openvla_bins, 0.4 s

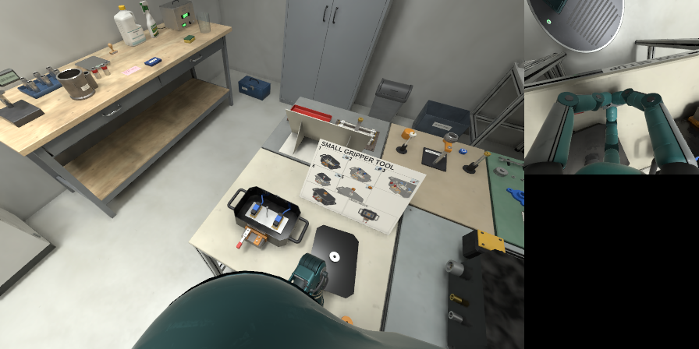R 127 438 784, -18 50 85, -38 -83 40, 8, tips 0 -8 145, 6 4 145, -19 11 151. Base. Head -12 52. Camera 913, 0 -62 -79

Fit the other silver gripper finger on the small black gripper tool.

128 121 119 128 128 128 19 128 127 129 129 128 129 129 128 127 128 128 128 128 128
